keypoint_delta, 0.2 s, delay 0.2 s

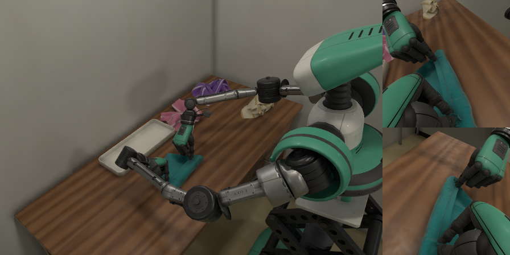R -36 886 918, 25 95 -16, -63 3 -78, 0, tips 13 38 125, 17 52 126, 6 45 63, -10 43 56, -22 41 51. L -132 886 781, 24 96 -15, -54 0 -84, 0, tips 15 -39 125, 17 -53 126, 6 -45 63, -10 -43 56, -22 -42 51. Base. Camera 1708, -2 62 78, 100 4 0

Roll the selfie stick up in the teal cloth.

R501512500505498502499499495t504522491i504479491m500500500r500500499l501500501 L501511500500499492505500500t503475490i504523489m500501500r500500500l501500501 B500500500
